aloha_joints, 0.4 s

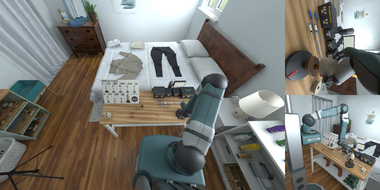R joints 22 63 121 -54 -53, 516 -199 153, 19 -59 -78, 95 31 0, 53, tips 16 11 125, 21 80 125, 3 78 125. Torso joints 817. Base. Head 7 55. Camera 12 182 1019, 58 7 -81, 12 -99 0
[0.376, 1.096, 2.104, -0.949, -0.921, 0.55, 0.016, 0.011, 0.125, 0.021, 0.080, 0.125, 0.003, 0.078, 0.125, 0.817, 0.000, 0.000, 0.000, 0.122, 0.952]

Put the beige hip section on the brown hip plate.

[0.375, 1.213, 2.021, -0.985, -0.920, 0.40, 0.016, 0.019, 0.124, 0.022, 0.075, 0.125, 0.004, 0.076, 0.125, 0.817, 0.000, 0.000, 0.000, 0.121, 0.952]
